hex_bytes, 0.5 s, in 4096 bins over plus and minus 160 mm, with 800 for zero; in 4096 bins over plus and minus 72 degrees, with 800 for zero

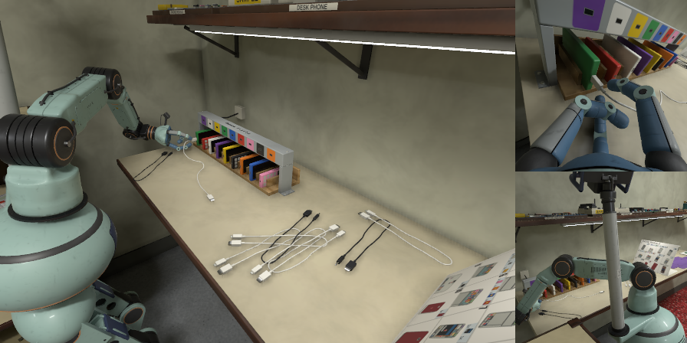R -309 486 1241, 98 20 0, -5 22 -97, 29, tips 0 29 102, 16 10 147, -18 8 147. Base. Camera 536, 0 46 89, 100 -1 0

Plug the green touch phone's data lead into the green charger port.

80A78C7148027FB80FD1A8008008007FC7EF80480E810803800800800
